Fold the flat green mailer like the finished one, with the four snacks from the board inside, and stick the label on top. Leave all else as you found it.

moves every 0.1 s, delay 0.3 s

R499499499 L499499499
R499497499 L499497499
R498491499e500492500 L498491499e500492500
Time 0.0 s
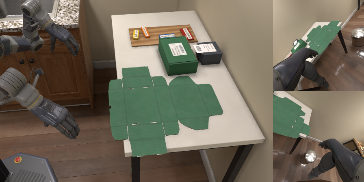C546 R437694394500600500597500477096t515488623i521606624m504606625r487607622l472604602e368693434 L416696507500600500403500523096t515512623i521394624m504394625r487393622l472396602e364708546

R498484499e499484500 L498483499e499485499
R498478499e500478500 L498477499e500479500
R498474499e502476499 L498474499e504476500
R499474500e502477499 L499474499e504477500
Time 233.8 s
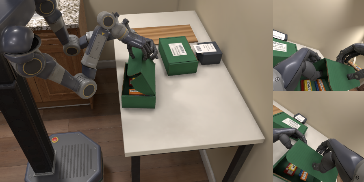C546 R506694498512599500599488500044t514516624i521575626m504575625r488575622l472573610e444708461 L516707514508525404402518497024t512478624i525443623m504436624r487430621l472407608e412720554

R501498500t502497500 L498498522508502491500l500504502
R500498500500501501500 L498499526508499496500t500497500l500504502
L499498531510498501500t499493501l501506502
L501496535513497503500t499492501l501506502e508492521
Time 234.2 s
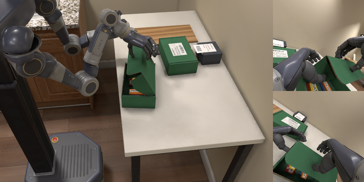C546 R507693498508600500600492497054t514512624i521581626m504581625r488581622l472584609e446706463 L516707519509532406405532502054t516492624i522424625m504423625r487422621l472401605e413719554

R500500500t502500500 L506497530517503499500l500506502
Rt502501500 L510499519521511492500t499497500l500506501
L512501507523517487500t499498500l500506501
L512502499523520485500l500503500
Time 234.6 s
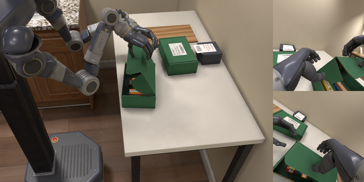C546 R507693498507600500600493497055t514511624i521581625m504581626r487582622l472584609e447705463 L516707534511548413405531505047t516486624i521424625m504423625r487422621l472408608e415717560

Rt503502501 L512502496522521485500l500506500
Rt503503501 L511503496522521485500l500506500
L511503496521521484500
Rt502504500 L511503496521521484500
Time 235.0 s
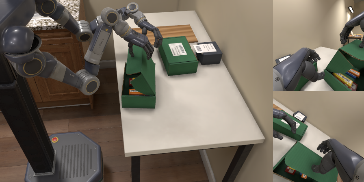C546 R507692498507600499600493497056t515510624i521581625m504581625r487582622l472584609e447705464 L522709538502574432419541542045t515483624i521424625m504423625r487422621l472415609e427708570

R499500499 L510503496522521485500
L510503496522521484500
L509504496521521484500
L509504496521521485500
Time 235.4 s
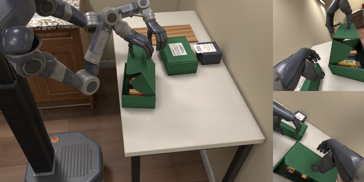C546 R507692498507600499600493497055t515511625i521581625m504581625r487582622l472584609e447705464 L527711538504591459448537577045t515483624i521424625m504423625r487422621l472421609e440696573

L509507490521521486500
L509511483520519487500e514486492
Rt502503499 L507517471513513493500
L504521459505506501500
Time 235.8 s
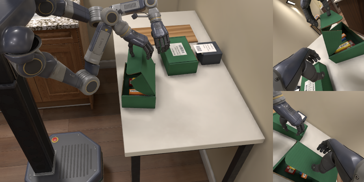C546 R507692498507600499600493497054t515512625i521581625m504581625r487582622l472584609e447705464 L532713537517598488483515597045t515483624i521424625m504423625r487422621l472421609e448687573

L501521459501501504500
Rt501502500 L500515468500500503500
L499509482500500502500
hold
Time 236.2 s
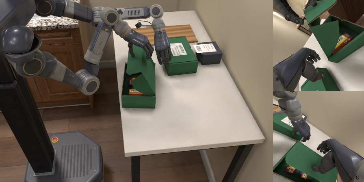C546 R507692498507600499600493497053t516513624i521581625m504581625r487582622l472584609e447705464 L535722524522598500501500600045t515483624i521424625m504423625r487422621l472421609e454684566

L499499499
hold
Rt500501501
hold
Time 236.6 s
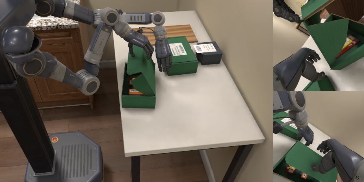C546 R507692498507600500600493497053t516513624i521581625m504581625r487582622l472584609e447705464 L535725517519598500500500600045t515483624i521424625m504423625r487422621l472421609e456684561

hold
Rt500501500 L498499500
hold
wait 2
R496503499500500501500t499501500 L497501497500500501500
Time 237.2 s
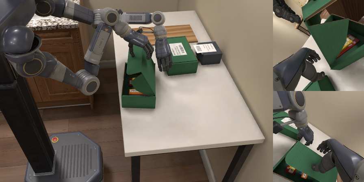C546 R507692498507600500600493497053t516513625i521581625m504581625r487582622l472584609e447705464 L535725517519598500500500600045t515483624i521424625m504423625r487422621l472421609e456684561

R492506500500500502500 L496502495
R488509500500500503500 L494504494500500502500
R486512500500500504500 L493505493500500503500
R485514500500500504500t500500499 L492506492500500503500
R486515499500500501500t500499499 L492506492500500503500
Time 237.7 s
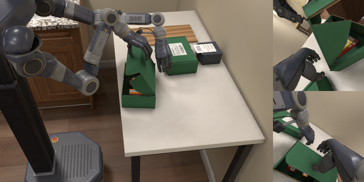C546 R505694498504600500600496497053t515513625i521581625m504581626r487582622l472584609e446705464 L534726516518598500500500600045t515483624i521424625m504423625r487422621l472421609e455685561

R487516499500500493500 L494505493
R488516500500500486500t500498500 L495503495500499502500
R491518499500500483500 L497501497
R494519499499500483500
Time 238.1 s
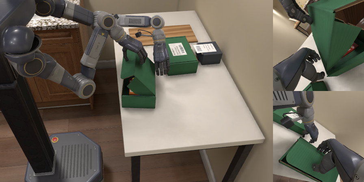C546 R499700499502600500600498497053t515513624i521581625m504581626r487582622l472584609e442709462 L531729513513599500500500600045t515483624i521424625m504423625r487422621l472421609e455686559

R498520499499500485500
R501521500500500487500t500503501 Li500499501
R500521499500500489500t500504501 L499500499
R497520499500500489500t500506501
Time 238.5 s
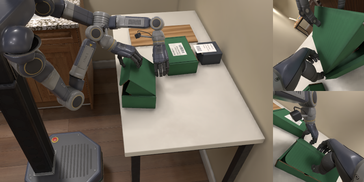C546 R496708499525597499597475497057t515509624i521581625m504581626r488582622l472584609e430718452 L531729512512599500499500600045t515483624i521424625m504423625r487422621l472421609e455687559

R496516499500500491500t501507500
R497512499499500493500t501508500
R499509499t501508500 L499500499500501500500
hold
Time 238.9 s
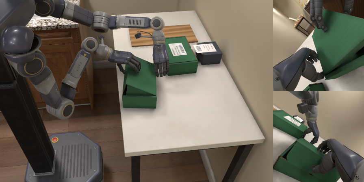C546 R496716499540592499592460497058t514508625i521581625m504582626r487582622l472584609e420722443 L531729512512599500499500600045t515483624i521423626m504423625r487422621l472421609e455687559

Ri500497500m501496500
Ri500496500
Rt502507500i500495500m501495499
R502503499
R502500499500500499500i500494500m500494499 Li501499499
R502497499500500498500
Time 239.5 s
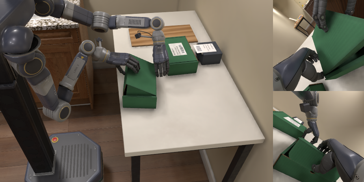C546 R495717499544590499590456497058t514511624i521584625m504584626r487582622l472584609e416723440 L531729512512599500500500600045t515483624i521423626m504423625r487422621l472421609e455686558

R501495500m500495499
R502495500500499500500i499496499
R503498500500499501500t502507500
R505500499500500502500
